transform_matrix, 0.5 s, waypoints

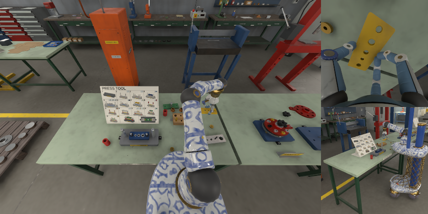R 587 -242 917, 0 -1 -100, 100 -6 0, 37, tips 0 -54 146, 8 11 142, -4 11 142. Base. Head 0 50. Camera 18 151 1604, 65 0 -76, 0 -100 0
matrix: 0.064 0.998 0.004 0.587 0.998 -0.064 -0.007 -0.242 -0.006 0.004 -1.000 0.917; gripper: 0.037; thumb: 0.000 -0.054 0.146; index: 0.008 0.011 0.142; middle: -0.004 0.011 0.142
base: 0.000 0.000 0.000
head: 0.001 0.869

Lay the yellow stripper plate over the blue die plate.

matrix: -0.303 0.953 -0.002 0.556 0.953 0.303 0.001 -0.179 0.001 -0.002 -1.000 0.950; gripper: 0.022; thumb: 0.000 -0.023 0.140; index: -0.006 -0.009 0.129; middle: 0.008 -0.011 0.128
head: -0.001 0.869
